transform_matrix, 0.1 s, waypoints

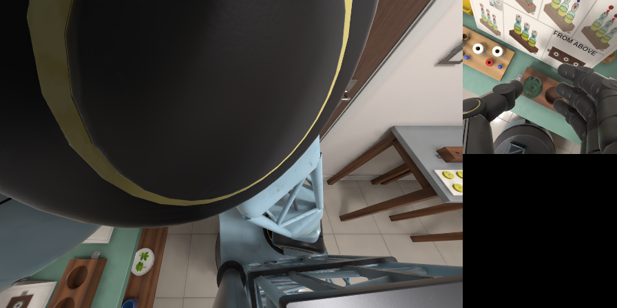R -163 714 250, -12 41 -90, 94 33 2, 47, tips 0 -36 176, 30 33 178, 0 34 178, -30 33 178. Base. Head -5 58. Camera 8 198 672, 53 -5 -85, -9 -100 0
matrix: -0.308 0.944 -0.123 -0.163 0.849 0.331 0.412 0.714 0.429 0.022 -0.903 0.250; gripper: 0.047; thumb: 0.000 -0.036 0.176; index: 0.030 0.033 0.178; middle: 0.000 0.034 0.178; ring: -0.030 0.033 0.178
base: 0.000 0.000 0.000
head: -0.086 1.007

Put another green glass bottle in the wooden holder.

matrix: -0.253 0.963 -0.094 -0.124 0.876 0.270 0.400 0.749 0.410 0.019 -0.912 0.303; middle: 0.000 0.033 0.178; ring: -0.030 0.034 0.178
base: 0.000 0.000 -0.001
